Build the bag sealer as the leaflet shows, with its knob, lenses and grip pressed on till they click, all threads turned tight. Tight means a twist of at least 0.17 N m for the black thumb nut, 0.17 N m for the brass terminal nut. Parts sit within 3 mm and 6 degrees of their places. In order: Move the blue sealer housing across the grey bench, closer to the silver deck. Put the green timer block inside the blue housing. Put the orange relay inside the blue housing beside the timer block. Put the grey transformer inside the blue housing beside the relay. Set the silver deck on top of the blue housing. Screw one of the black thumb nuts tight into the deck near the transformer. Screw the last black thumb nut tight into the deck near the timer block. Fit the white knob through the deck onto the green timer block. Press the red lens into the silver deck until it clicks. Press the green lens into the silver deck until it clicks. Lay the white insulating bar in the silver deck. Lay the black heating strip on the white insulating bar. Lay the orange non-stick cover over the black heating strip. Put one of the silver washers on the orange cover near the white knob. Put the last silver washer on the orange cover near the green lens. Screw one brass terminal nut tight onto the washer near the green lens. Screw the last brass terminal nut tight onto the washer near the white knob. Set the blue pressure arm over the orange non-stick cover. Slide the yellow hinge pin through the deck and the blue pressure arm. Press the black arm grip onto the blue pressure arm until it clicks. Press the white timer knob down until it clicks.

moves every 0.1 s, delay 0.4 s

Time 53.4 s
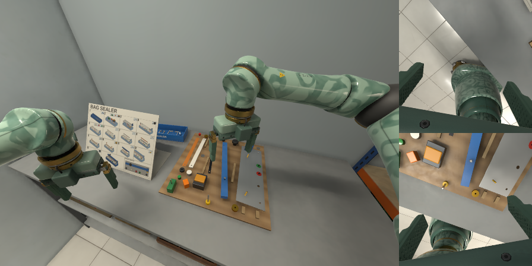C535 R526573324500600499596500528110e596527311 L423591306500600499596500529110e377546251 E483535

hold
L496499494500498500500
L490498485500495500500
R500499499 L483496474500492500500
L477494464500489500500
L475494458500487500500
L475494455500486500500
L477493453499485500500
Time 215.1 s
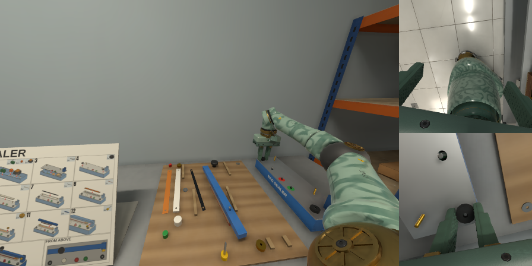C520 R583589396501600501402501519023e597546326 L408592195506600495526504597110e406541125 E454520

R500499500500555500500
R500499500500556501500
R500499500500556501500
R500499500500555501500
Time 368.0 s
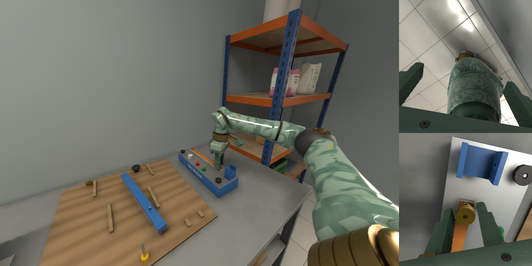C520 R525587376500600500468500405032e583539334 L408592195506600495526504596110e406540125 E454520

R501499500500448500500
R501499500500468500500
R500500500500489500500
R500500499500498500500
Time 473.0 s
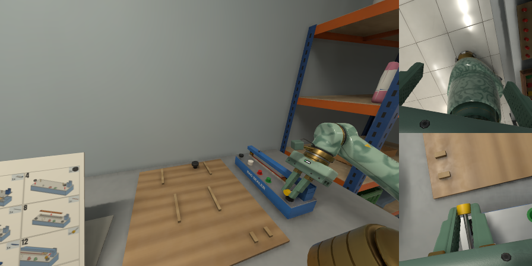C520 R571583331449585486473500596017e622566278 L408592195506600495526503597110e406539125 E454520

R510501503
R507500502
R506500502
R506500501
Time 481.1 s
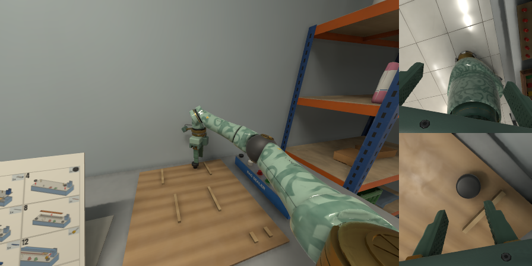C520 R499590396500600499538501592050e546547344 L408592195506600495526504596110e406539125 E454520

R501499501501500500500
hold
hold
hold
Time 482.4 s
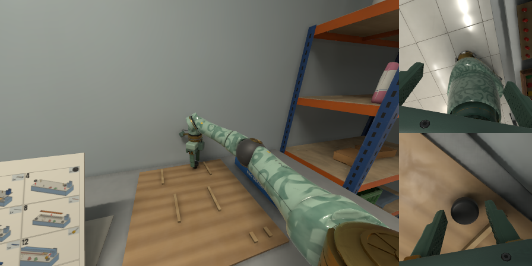C520 R497599399500600500539500592053e542552344 L408592195506600495526504596110e406539125 E454520

R500499500500500500460
R500499500500500500460
R500499499500500500463
hold
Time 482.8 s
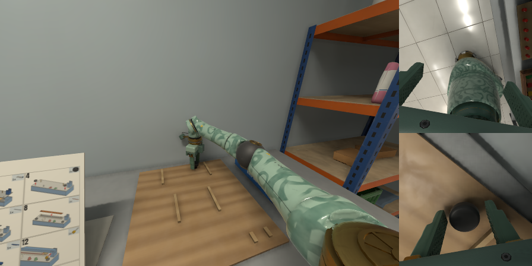C520 R497601399500600500539500592053e543553343 L408592195506600495526504596110e406539125 E454520

R501496500
R501489500
R500479500
R500469499
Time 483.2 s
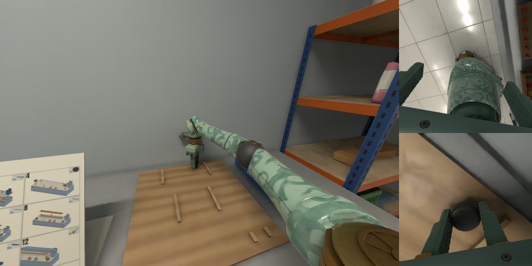C520 R497600399500600500539500592036e543553343 L408592195506600495526504596110e406539125 E454520

R500463499
R501459499e496471498
R500458499
R501459499
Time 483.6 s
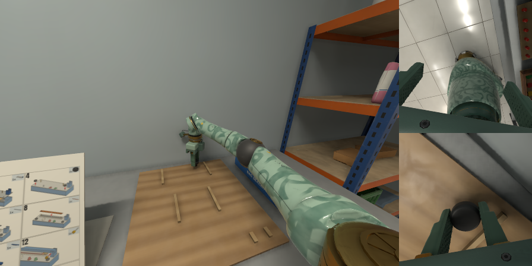C520 R497594399500600500539500592036e542548344 L408592195506600495526504596110e406539125 E454520

R500465500
R500474500
R500484499
hold
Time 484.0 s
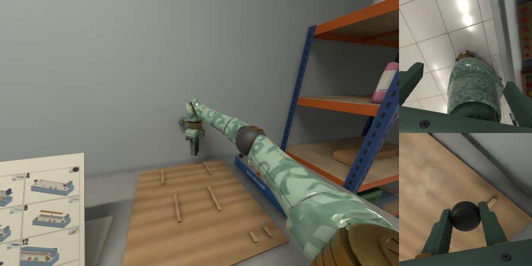C520 R497577399500600500539500592036e539536343 L408592195506600495526504596110e406539125 E454520

R501499500
hold
hold
hold
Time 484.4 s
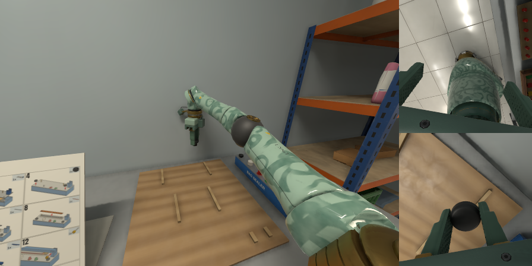C520 R497567399500600500539500592036e536531341 L408592195506600495526504596110e406539125 E454520

hold
R500500499
hold
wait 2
B499498495
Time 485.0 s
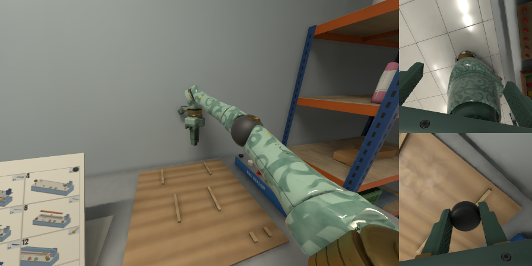C520 R497568399500600500539500592036e536531341 L408592195506600495526504596110e406539125 E454520

B498493481
B495487463
B493482451
B493482451
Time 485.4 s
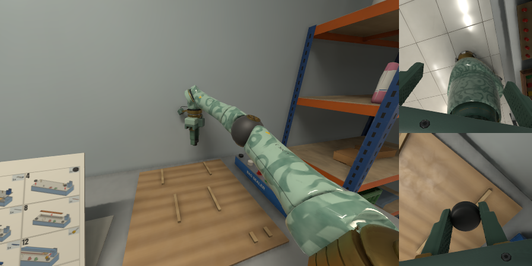C520 R497568399500600500539500592036e537531342 L408592195506600495526503596110e406539126 E454520

B495486463
B498493481
hold
hold
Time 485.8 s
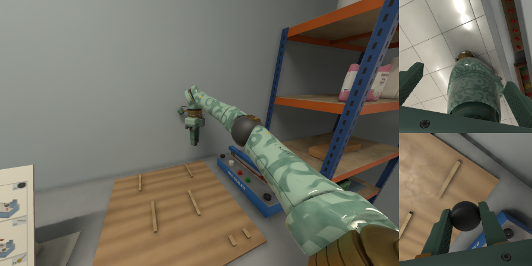C520 R497568399500600500539500592036e536531341 L408592195506600495526504597110e406539125 E454520

hold
hold
hold
hold
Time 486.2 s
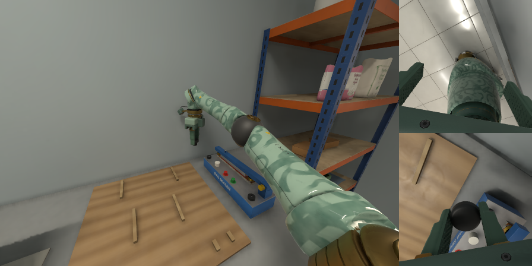C520 R497568399500600500539500592036e536531341 L408592195506600495526504596110e406539125 E454520

R512500499
R526501498500499500500
R540501497e546502502
R549502496500498500500
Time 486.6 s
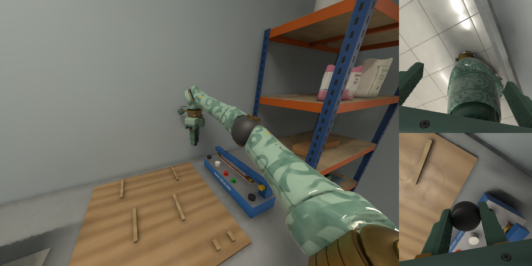C520 R497568399500600500539500592036e536531341 L408592195506600495526504596110e406539125 E454520

R553503496500497500500
R551503496
R540504497500499500500
R527505498500499500500
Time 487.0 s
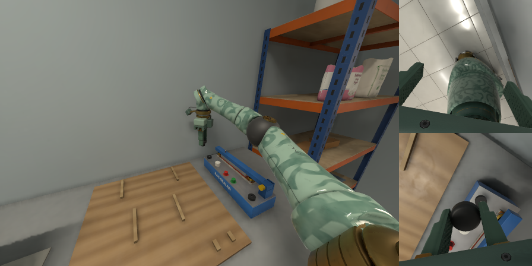C520 R512569398500600500537499593036e554533342 L408592195506600495526503596110e406539125 E454520

R513504499
R504501499
hold
hold
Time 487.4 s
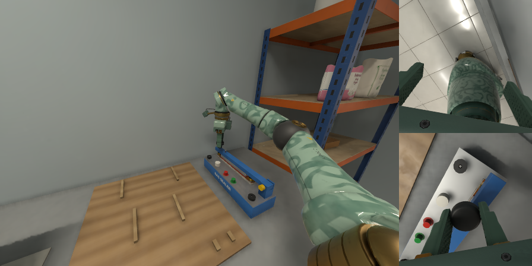C520 R530571396500600500535500594036e570536339 L408592195506600495526503597110e406539125 E454520

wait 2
R500499500
R501499501
hold
R500499500
hold
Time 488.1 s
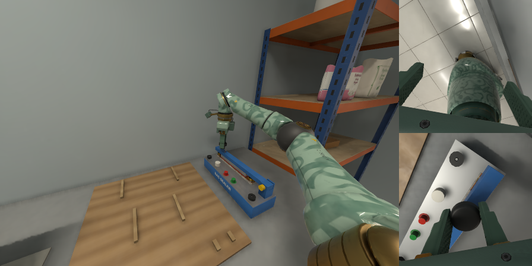C520 R531571396500600500535500594036e571536339 L408592195506600495526504596110e406539125 E454520

hold
R505501498
R508502498
R510503498
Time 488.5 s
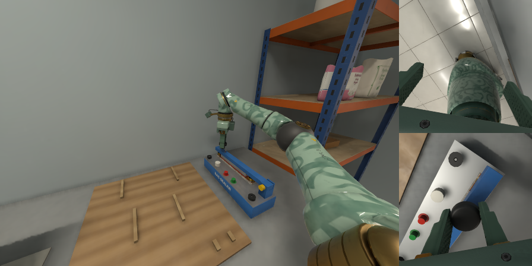C520 R531571396500600500535500594036e570536339 L408592195506600495526504596110e406539125 E454520

R508503498
R505504498
R502505499
R500505500
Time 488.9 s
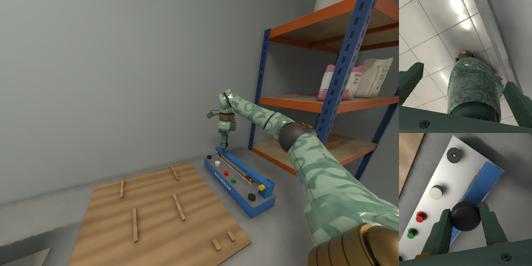C520 R533572396500600500535500594036e573537339 L408592195506600495526504596110e406539125 E454520

R500505500
R500505499
R500505499
R501503500
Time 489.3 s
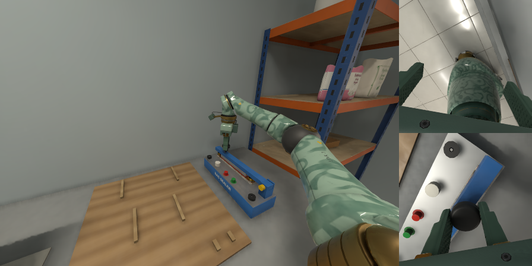C520 R535574395500600500535500594036e574538338 L408592195506600495526504596110e406539125 E454520

hold
hold
hold
R500503500
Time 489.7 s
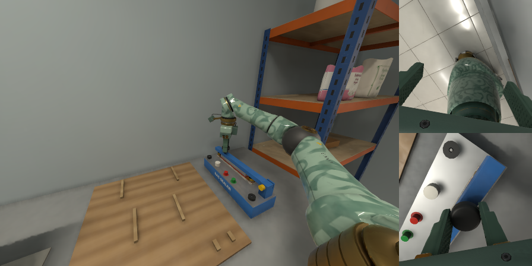C520 R535576395500600500535500594036e575539338 L408592195506600495526504596110e406539125 E454520

R500506500
R500509500
R500511500499500500500
R501511500
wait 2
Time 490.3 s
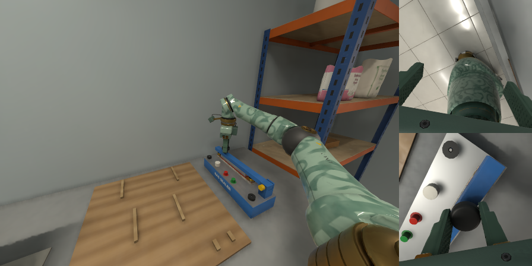C520 R535576396500600501535499594036e575539339 L408592195506600495526503596110e406539126 E454520

R501505500
R501500500
R501499500
hold
hold
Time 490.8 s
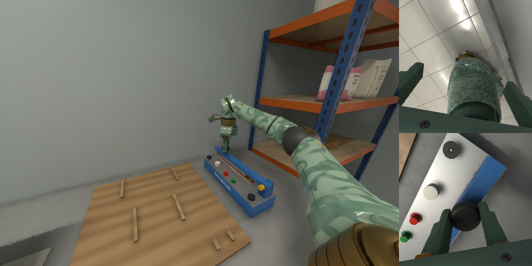C520 R535576396500600501535499594036e575539339 L408592195506600495526503597110e406539126 E454520

hold
R500500500500500500510
hold
R500498499
R500492499
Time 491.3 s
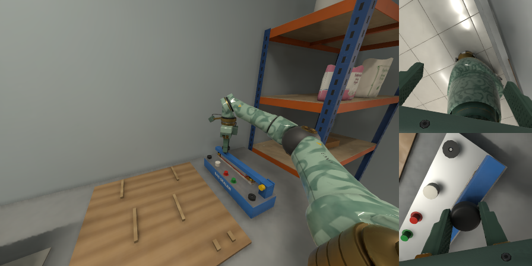C520 R535576395500600500535500594036e575539338 L408592195506600495526504596110e406539125 E454520

R500487500
R500485500
R500487499
R501492499
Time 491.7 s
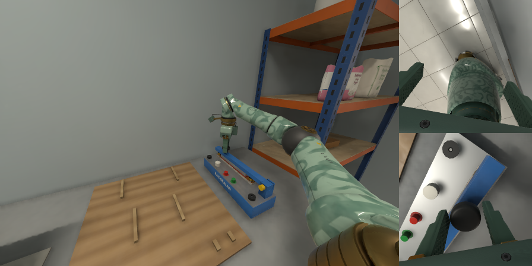C520 R535576395500600500535500594046e575538338 L408592195506600495526504596110e406539125 E454520

hold
hold
R500500500500500500460
R500500500500500500460
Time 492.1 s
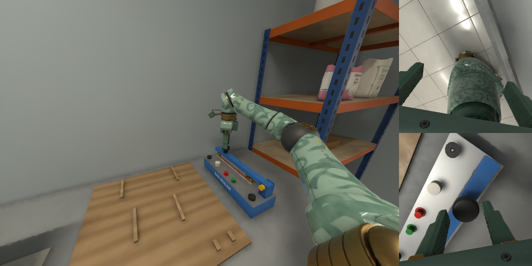C520 R535570395500600500535500594046e574536338 L408592195506600495526504596110e406539125 E454520

R500499500500500500463
hold
R500500499
R501504499
